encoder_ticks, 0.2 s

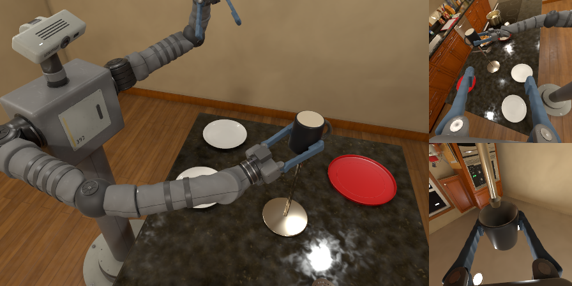R joints 89 4 -84 44 -139 -25 -121, 809 158 389, 51 81 30, -84 54 0, 77. L joints 105 70 -36 95 -109 128 -77, 416 365 523, 55 -58 -60, -84 -37 -40, 124. Camera 899 -477 922, -37 63 -69, 86 51 0
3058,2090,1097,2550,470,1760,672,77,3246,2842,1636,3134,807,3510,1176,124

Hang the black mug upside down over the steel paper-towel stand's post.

3006,2077,1112,2525,472,1721,642,68,3246,2842,1636,3134,807,3510,1176,124
